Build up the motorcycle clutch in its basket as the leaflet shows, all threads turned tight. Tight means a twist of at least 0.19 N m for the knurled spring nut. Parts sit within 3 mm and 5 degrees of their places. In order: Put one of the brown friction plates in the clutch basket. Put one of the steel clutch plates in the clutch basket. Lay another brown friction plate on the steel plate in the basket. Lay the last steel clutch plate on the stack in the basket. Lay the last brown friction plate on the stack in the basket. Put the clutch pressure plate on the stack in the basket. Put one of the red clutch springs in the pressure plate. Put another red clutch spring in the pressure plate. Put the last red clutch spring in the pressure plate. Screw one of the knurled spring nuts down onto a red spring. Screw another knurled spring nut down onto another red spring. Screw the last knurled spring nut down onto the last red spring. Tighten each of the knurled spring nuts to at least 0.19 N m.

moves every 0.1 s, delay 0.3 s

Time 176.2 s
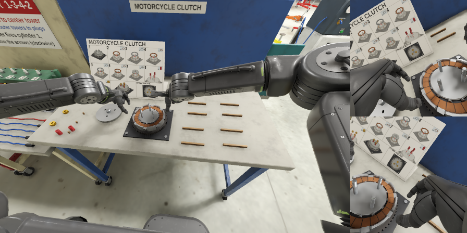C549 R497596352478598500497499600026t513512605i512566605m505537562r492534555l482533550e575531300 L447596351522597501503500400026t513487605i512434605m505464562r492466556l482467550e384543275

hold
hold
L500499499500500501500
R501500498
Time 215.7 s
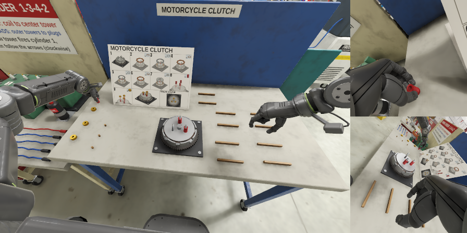C549 R575590316500600501410500543026t513512605i512566605m505537562r492534555l482533550e632547243 L392621390500600499541500409010t513472604i520451605m505449605r492466554l482467549e400554296

L522468486500503500500r500500498l500500498
L538469477500505500500r499500498l500500498e484480482
L549474471500506500500e485482482
L555477468500507500500i499508497r500500498l500500498e488486485
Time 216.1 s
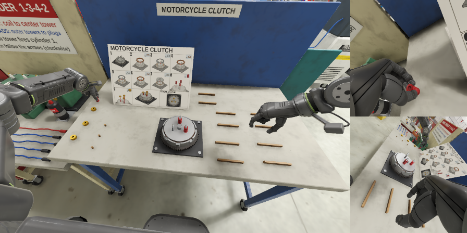C549 R575590316500600501410500543026t513512605i512566605m505537562r492534555l482533550e632547242 L394616389500600500541500409009t513472604i519452605m505450605r492466552l483467547e397551293

L556480467500507500500e492488489
L557480467499507500500e495489492
L557480467499507499500r500499499l500499499e499490497
L557480467499508499500e501489499
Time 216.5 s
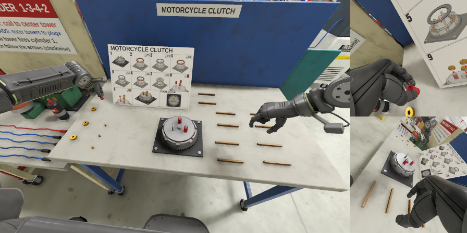C549 R575590316500600501410500543026t513512605i512566605m505537562r492534555l482533550e632547243 L412606379499600500534501406009t513472604i520452605m505450605r492467550l482467545e392545287

L557482467499508499500
L557483467499508500500
L558486467499508500500t500485494r499499499l500499499
L558488466499508499500
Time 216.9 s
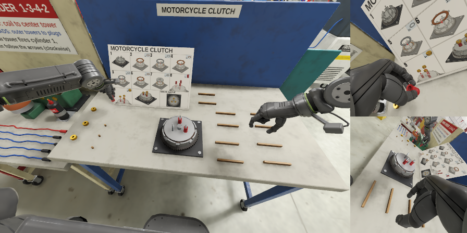C549 R575590316500600501410500543026t513512605i512566605m505537562r492534555l482533550e631547243 L432599368500600500525501403008t513472604i520452605m505450605r492466548l482466544e391541286

L559491466499508499500e519488517
L559494466500508499500e523484519
L559495466500508500500t501485495r500499499e529478521
L559496466499509500500e536472521
